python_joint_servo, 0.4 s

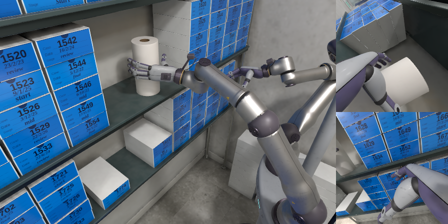R joints -25 -42 144 -66 33 118, 320 -278 383, 61 54 -58, 70 -71 8, 106, tips 16 -12 136, 28 115 137, 6 116 138, -18 116 134. L joints -38 40 48 81 -31 -8, 694 -70 572, 73 -66 18, -67 -74 -1, 106, tips 13 33 123, 30 -128 129, 6 -129 129, -19 -129 126. Camera 382 791 938, 21 -79 -57, -97 -24 -2
right.servo_j([-0.428, -0.726, 2.509, -1.152, 0.583, 2.053])
right.gripper.move(0.106)
right.move_thumb(0.016, -0.012, 0.136)
right.move_index(0.028, 0.115, 0.137)
right.move_middle(0.006, 0.116, 0.138)
right.move_ring(-0.018, 0.116, 0.134)
left.servo_j([-0.667, 0.703, 0.831, 1.412, -0.546, -0.131])
left.gripper.move(0.106)
left.move_thumb(0.013, 0.033, 0.123)
left.move_index(0.030, -0.128, 0.129)
left.move_middle(0.006, -0.129, 0.129)
left.move_ring(-0.019, -0.129, 0.126)

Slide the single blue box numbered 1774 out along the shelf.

left.servo_j([-0.678, 0.623, 0.970, 1.323, -0.568, -0.026])
left.move_thumb(0.017, 0.033, 0.123)
left.move_index(0.030, -0.133, 0.125)
left.move_middle(0.005, -0.134, 0.125)
left.move_ring(-0.020, -0.135, 0.121)
